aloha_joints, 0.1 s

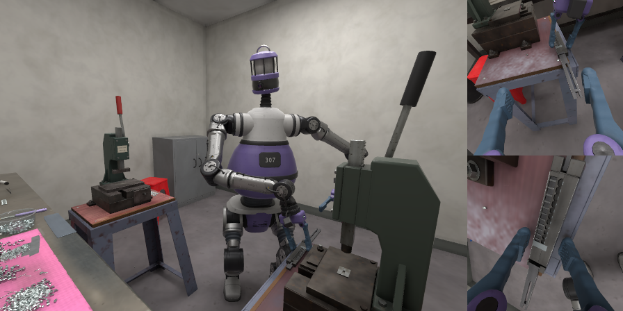R joints 49 10 -69 73 44 -68 -78, 548 10 671, 25 25 -94, -66 -66 -35, 44. L joints 6 63 -45 115 -122 6 -10, 439 208 744, 64 -66 -40, -71 -70 2, 100. Torso joints 159. Camera 1209 -319 1107, -98 12 -16, 12 99 1
[0.108, 1.098, -0.782, 2.014, -2.129, 0.107, -0.171, 1.00, 0.860, 0.172, -1.196, 1.272, 0.773, -1.193, -1.367, 0.44, 0.159]

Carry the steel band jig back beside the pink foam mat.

[0.176, 1.094, -0.682, 2.083, -2.143, 0.431, -0.065, 1.00, 0.854, 0.156, -1.202, 1.231, 0.768, -1.166, -1.381, 0.44, 0.160]
